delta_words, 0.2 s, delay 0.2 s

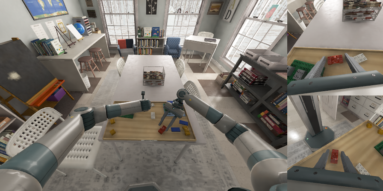R 138 650 375, -45 77 -44, -70 0 71, 48. L -31 677 605, -14 73 67, 98 0 20, 80. Base. Camera 712, 0 68 73, 100 0 0

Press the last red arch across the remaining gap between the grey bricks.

R tipaway 0 L left 1 down 2 tipaway 0 B500500500
